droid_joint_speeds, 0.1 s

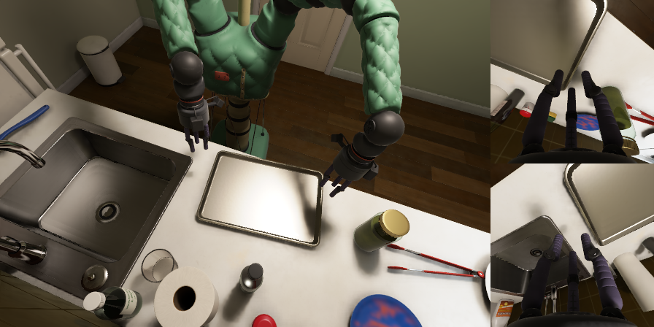R joints -18 40 19 77 -29 41 37, 628 6 1041, 21 7 -97, -2 100 7, 34. L joints 22 50 1 59 -10 59 31, 669 425 1031, 13 -13 -98, -75 63 -18, 34. Torso joints 325. Camera 1043 216 1667, -52 -7 -85, -22 97 5

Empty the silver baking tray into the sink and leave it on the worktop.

[-0.01, 0.21, 0.14, -0.13, -0.25, -0.34, 0.25, 0.67, 0.14, 0.13, 0.05, -0.08, 0.13, -0.19, 0.12, 0.67, 0.000]
